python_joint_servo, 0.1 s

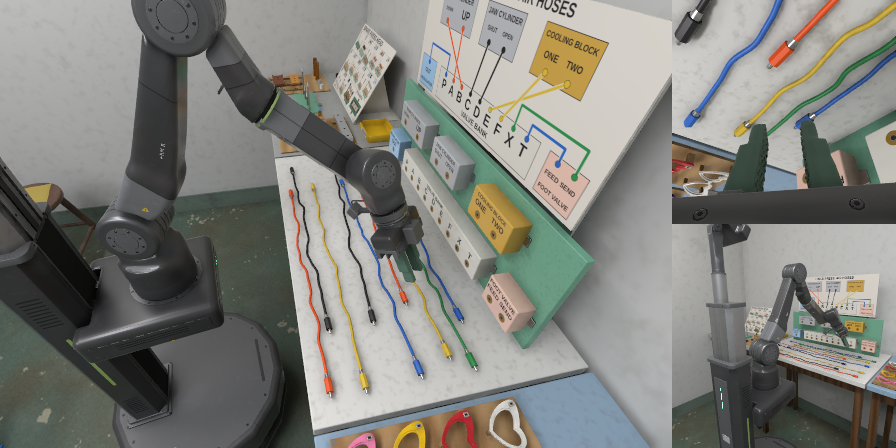R joints 16 35 94 -32 32 61, 568 -268 905, 29 -37 -88, 79 61 0, 25. Torso joints 380. Base. Camera 278 -635 1439, 24 70 -68, 94 -33 0
arm.servo_j([0.278, 0.612, 1.639, -0.561, 0.555, 1.065])
arm.gripper.move(0.025)
torso.move(0.380)
base.move(0.000, 0.000, 0.000)

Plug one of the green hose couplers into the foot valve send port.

arm.servo_j([0.306, 0.695, 1.541, -0.579, 0.629, 1.199])
